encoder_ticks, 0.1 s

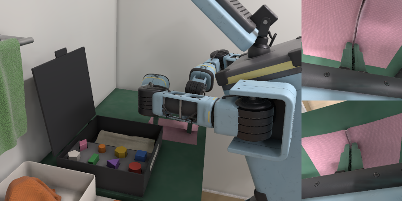R joints 113 36 -105 127 -104 78 -105, 362 -122 14, 0 0 -100, -31 95 0, 2. L joints 109 -3 -97 68 84 -81 90, 517 -72 13, 0 0 -100, -31 95 0, 3. Torso joints 394. Base. Camera -6 925 629, 45 -80 -40, -86 -51 6
3329,2454,852,3493,860,2937,858,2,3289,2015,948,2819,3003,1124,3072,3,394,0,0,2048

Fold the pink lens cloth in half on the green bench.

3339,2453,862,3502,876,2947,864,5,3299,2024,956,2837,3006,1113,3080,6,394,0,0,2048
